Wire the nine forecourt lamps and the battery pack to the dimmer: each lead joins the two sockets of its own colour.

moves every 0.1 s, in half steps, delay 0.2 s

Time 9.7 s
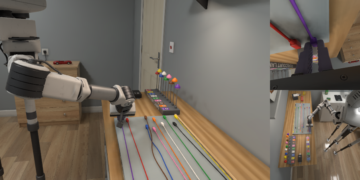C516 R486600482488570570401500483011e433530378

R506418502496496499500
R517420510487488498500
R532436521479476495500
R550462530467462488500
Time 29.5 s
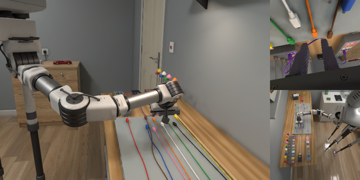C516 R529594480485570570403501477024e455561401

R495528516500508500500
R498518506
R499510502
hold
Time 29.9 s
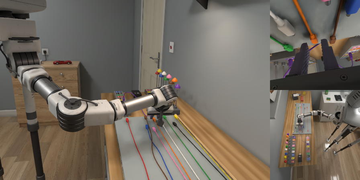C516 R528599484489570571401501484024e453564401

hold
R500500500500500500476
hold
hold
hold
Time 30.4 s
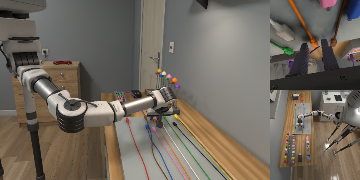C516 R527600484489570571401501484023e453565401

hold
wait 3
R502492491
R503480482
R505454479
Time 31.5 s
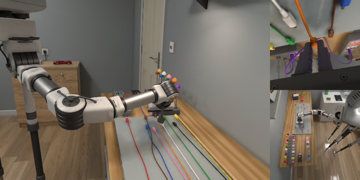C516 R528588480489571570402502483011e455556399

R514436545462460487500
R516464556454450481500
R519486559452446474500
R519496561454446468500
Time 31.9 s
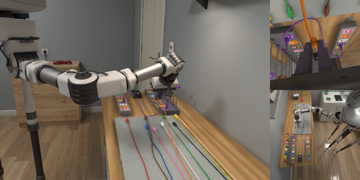C516 R530572488480585549409502460011e469536414

R521498560459446465500
R519500559461446462500
R518500560465444457500
R519500561470444453500
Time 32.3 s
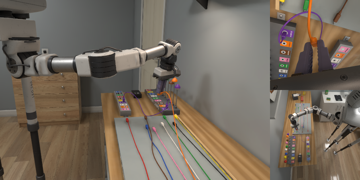C516 R534571501490599511432502426011e476524434

R521500560477446451500
R519500559482446450500e498484509
R518500560486444448500e498490499
R519504561492444447500
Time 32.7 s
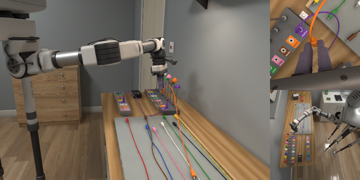C516 R538571514525597493467501405011e477518441

R519514559498448449500
R516536549503456455500
R510558537505466466500
R506574522503478480500
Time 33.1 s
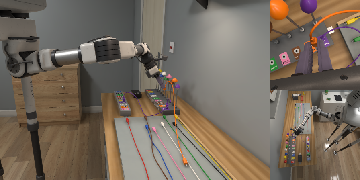C516 R542573526560580505507501400011e476519438

R503578510502490491500
R500562503502496497500
R500540500
R498518499
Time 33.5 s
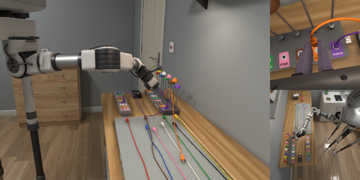C516 R543588530568572515520501402011e477528437

R500506500
hold
hold
R500508500
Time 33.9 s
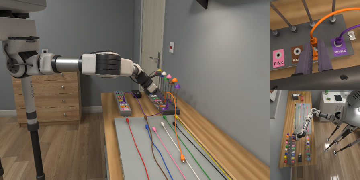C516 R543592530568571515521501402011e477530437

R500516500
R500520500
R500518500
R500516500
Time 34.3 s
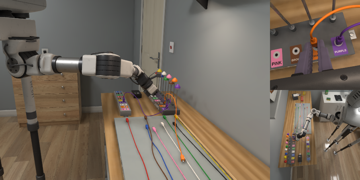C516 R543594530568571515520501402011e477531437

R498518499499500502500
R498520499
R498524499499500504500
R498526499498500506500
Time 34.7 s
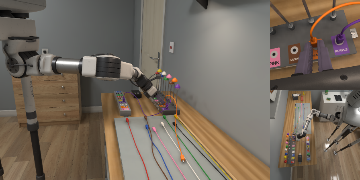C516 R543596530569571515520501402011e477533437

R498528499
R498530499497500508500
R498534499498500509500
hold
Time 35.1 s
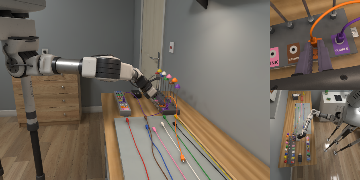C516 R543597530569571515520501402011e477534438

R500530497
R501518498498500506500
R501508498499500502500
R501504498
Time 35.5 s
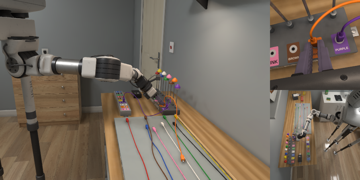C516 R543597530569571515520501402011e477534437

hold
hold
R503504500499500502513
Re499490504
hold
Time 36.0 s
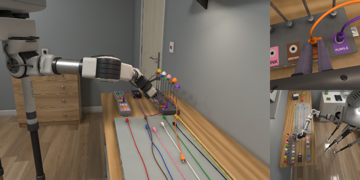C516 R543597530569571515521501402011e477534437

hold
hold
hold
R498492499
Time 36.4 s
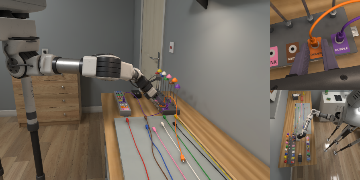C516 R543598530568572515521501402024e477532438

R496480499
R492454497
R488424493
R485408474498494509500
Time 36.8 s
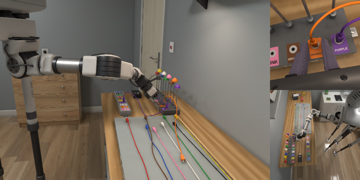C516 R543595530568572515521501402024e477530437

R486406448496484519500
R493422415490472530500
R499448387485460541500
R504474369480454547500
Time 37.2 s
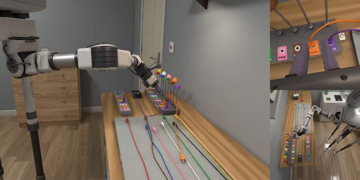C516 R540576523561577518528501404024e472518425

R506490363476452547500
R505498362472450544500
R505502362468450543500
R508502362463452540500
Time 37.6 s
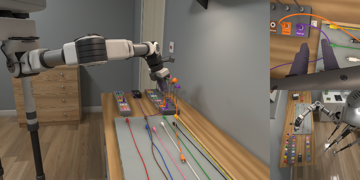C516 R540571495527594519558500418024e467515414

R508500362459452535500
R508500362456452532500
R509500360453452527500
R509500360451452523500
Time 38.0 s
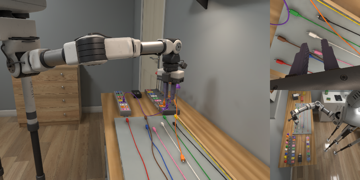C516 R542571466498600497583500444024e469514419

R509500360450452518500
R509504360448452514500
R509514360447452508500
R509534377452456504500
